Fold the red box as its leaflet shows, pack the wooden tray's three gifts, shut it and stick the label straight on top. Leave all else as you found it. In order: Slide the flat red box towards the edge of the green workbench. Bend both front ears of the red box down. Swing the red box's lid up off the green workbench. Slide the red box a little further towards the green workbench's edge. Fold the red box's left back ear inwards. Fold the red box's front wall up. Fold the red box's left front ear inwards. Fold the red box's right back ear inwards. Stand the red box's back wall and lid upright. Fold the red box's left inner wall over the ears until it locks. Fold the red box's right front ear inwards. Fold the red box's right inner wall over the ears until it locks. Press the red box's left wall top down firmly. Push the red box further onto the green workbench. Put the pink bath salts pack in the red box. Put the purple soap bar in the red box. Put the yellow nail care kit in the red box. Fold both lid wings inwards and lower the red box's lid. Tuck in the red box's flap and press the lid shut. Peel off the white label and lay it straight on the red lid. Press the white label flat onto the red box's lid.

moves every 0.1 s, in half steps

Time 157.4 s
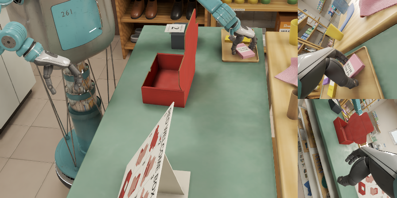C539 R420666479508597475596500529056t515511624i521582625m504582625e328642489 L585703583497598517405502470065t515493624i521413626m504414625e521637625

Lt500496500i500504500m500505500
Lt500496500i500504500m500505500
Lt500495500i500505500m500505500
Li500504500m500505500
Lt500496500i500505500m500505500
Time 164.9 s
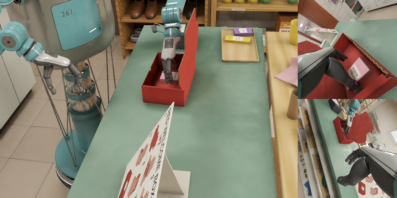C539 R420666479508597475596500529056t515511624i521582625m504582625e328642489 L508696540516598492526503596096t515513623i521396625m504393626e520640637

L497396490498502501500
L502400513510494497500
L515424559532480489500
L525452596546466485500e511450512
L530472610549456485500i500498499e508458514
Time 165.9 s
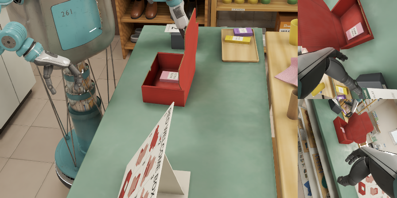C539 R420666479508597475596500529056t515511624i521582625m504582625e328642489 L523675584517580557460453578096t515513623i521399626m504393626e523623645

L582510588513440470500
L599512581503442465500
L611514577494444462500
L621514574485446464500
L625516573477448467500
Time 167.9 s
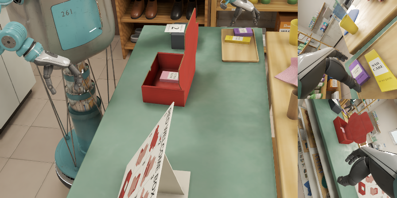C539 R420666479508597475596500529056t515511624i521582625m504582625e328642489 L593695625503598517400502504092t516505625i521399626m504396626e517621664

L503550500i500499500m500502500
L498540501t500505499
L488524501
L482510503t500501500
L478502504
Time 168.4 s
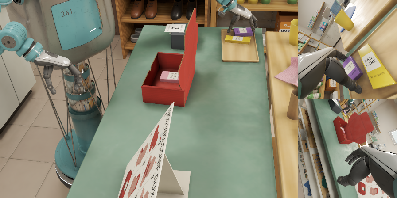C539 R420666479508597475596500529056t515511624i521582625m504582625e328642489 L591702625503598517400502504096t515509624i521398625m504397626e517624663

L481500504
L488500501
L496500501
hold
hold
L500504500t500495500i500501500m500504499
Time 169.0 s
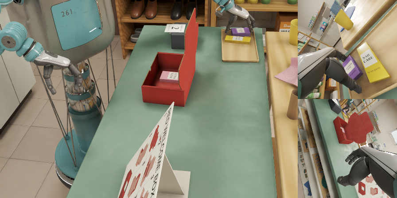C539 R420666479508597475596500529056t515511624i521582625m504582625e328642489 L589702625503598517400502504096t515509624i521397625m504397626e516623665

L500506500
L498508501t500495500m500505500
L498506501t500496500i500499500m500506500
Lt500495500
Lt500495500m500505500
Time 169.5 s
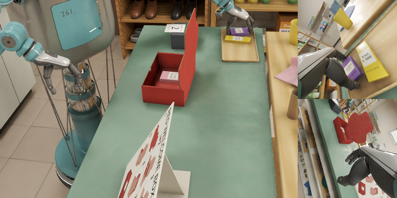C539 R420666479508597475596500529056t515511624i521582625m504582625e328642489 L589703626503598517400502504084t516500624i521397625m504405625e516623665

Lt500495500m500506500
Lt499500500i500499500m500501500
Lt500492500i500504501m500502500
Lt500483500i500510502m500505500
Lt501477500i500512503m500508500
Lm500509500
Lt501477499m500510500
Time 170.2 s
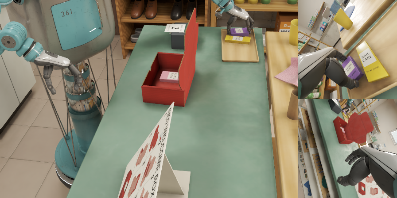C539 R420666479508597475596500529056t515511624i521582625m504582625e328642489 L589703625503598517400502504076t515496625i521403627m504406625e516623665

Lt501478499
hold
L503492500
L507478502502498499500
L500462500500498500500
L486448491497500502500
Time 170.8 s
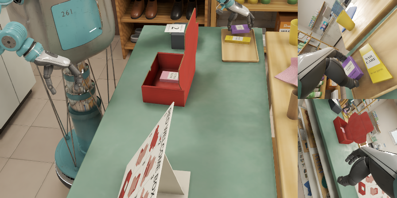C539 R420666479507597475596500529056t515511624i521582625m504582625e328642489 L589698625503598517400502503076t516496625i521403627m504407625e516622666

L453446471486502505500
L413454445473502511500
L388456432467502513500
L383450428470502513500
L383450428475502514500
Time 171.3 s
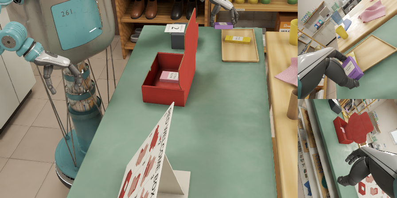C539 R420666479508597475596500529056t515511624i521582625m504582625e328642489 L564684609495600494400495506076t516496625i521403627m504407625e510613675

L383454428481502514500
L380466428485500516500
L376478426488496517500
L374488422493494518500
L374496422498492517500
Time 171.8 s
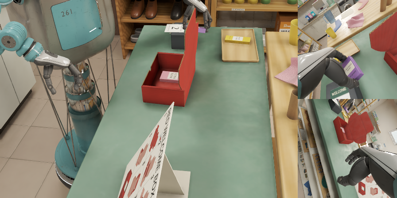C539 R420666479507597475596500529056t515511624i521582625m504582625e328642489 L532678590482597483402482504076t516496625i521403627m504407625e512614673

L381500412502494513500e550550404
L393502395505500506500
L414500377510510497500
L435502364516522488500
L450504355518528481500e503534302
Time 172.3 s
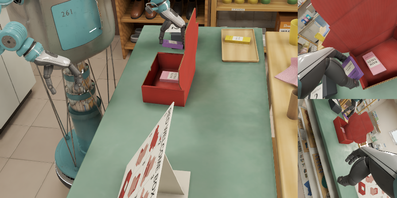C539 R420666479507597475596500529056t515511624i521582625m504582625e328642489 L509678560483598494402484510076t516496625i521403627m504407625e523630637

L459506350522528479500e483504305
L465506348523524478500e466470310
L476504345524520475500e444454319
L487500367519514476500e436464355
L495498411510508483500e448482411
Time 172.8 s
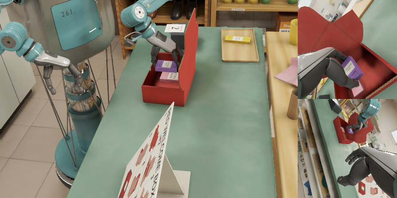C539 R420666479507597475596500529056t515511624i521582625m504582625e328642489 L503679524504599516403500525076t516496625i521403627m504407625e513624589

L499502456504504492500
L502500483
hold
hold
hold
L506522501
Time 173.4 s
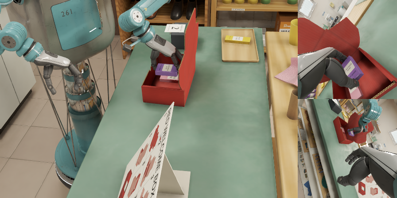C539 R420666479508597475596500529056t515511624i521582625m504582625e328642489 L503679520506598517404502526076t516496625i521403627m504407625e509623584

L511546502
L510570503
L506582501
L500578500e486538498
L500564500e488526497
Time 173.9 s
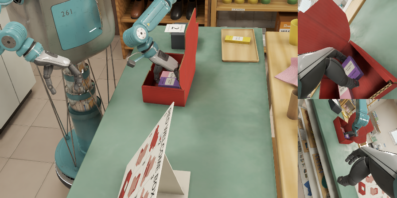C539 R420666479507597475596500529056t515511624i521582625m504582625e328642489 L505697520506598517404502526076t516496625i521403627m504407625e507632584

L500546500
L500530500
L500516500
hold
hold
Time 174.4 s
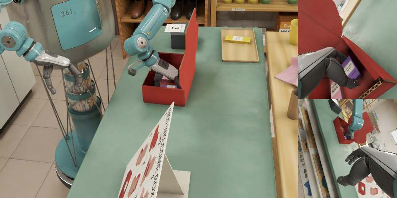C539 R420666479508597475596500529056t515511624i521582625m504582625e328642489 L505703520506598516404502526077t515497625i521403627m504406625e505635584

Lt500489500i500504501m500505500
Lt501500500i500501500m500501500
Lt500501500i500499500m500499500
Lt500501500i500499500m500498500
Lt500501500m500497500
Lm500497500
Lm500497500
hold
Lt500502500
Lm500498499
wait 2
Lm500497499
L501498502
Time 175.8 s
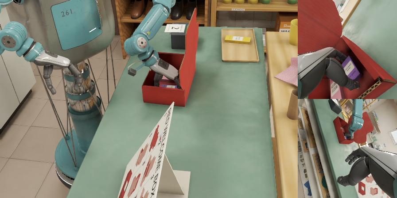C539 R420666479508597475596500529056t515511624i521582625m504582625e328642489 L505704520506598516404502526082t515500625i521401626m504404625e505636584

L500478500t501501501
L500444497499500498500m501498500
L500414493t500499500
L500398490500498497500m500500501e511446492
L502414519503504508500i500502501m500501501e528450517
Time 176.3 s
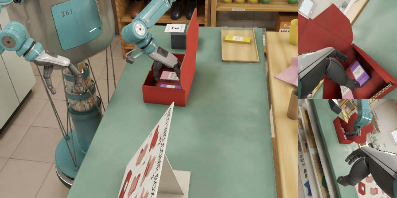C539 R420666479508597475596500529056t515511624i521582625m504582625e328642489 L505688519507599516403503526084t516500625i521401626m505401625e508628584

L505456574509518526500t500503499i500501500m499500500e559470575
L517482622513528540500t500505500
L525482642511534552500i500497499
L529480644508540554500i501495498
L533486643504544555500i501494498
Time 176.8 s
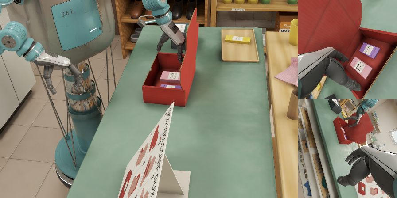C539 R420666479508597475596500529056t515511624i521582625m504582625e328642489 L508679548479595525418469548087t516505625i521406627m504401625e524622617

L538494637500548550500
L540500630495554544500t499500500i500494498
L550506620488558534500
L567508615478560524500
L590510602470560510500i500495498
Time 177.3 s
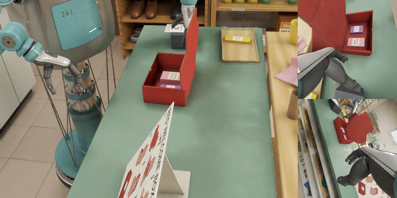C539 R420666479508597475596500529056t515511624i521582625m504582625e328642489 L520679581463586534465453581088t515505625i521404627m504401625e520619657

L613510583464556492500
L627510565462550476500
L628512554462544466500
L623516547463542461500
L619520548466542455500
